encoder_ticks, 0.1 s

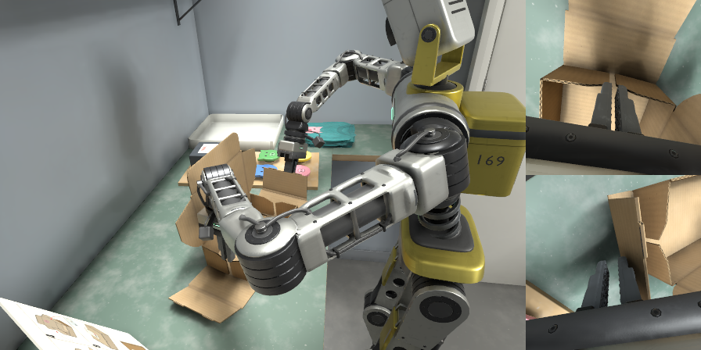R joints 91 53 -108 121 86 -50 79, 378 -110 99, 9 41 -91, 18 89 42, 14. L joints 74 46 -86 100 77 -84 -48, 447 203 70, 1 0 -100, 98 -20 1, 6. Torso joints 475. Base. Camera 142 763 643, 30 -82 -50, -95 -30 -6
3083,2649,817,3425,3031,1476,2943,14,2890,2573,1070,3186,2928,1089,1505,6,475,0,0,2048

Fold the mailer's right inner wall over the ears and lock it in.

3099,2582,838,3402,3043,1448,2992,28,2879,2568,1064,3173,2925,1102,1497,9,476,0,0,2048
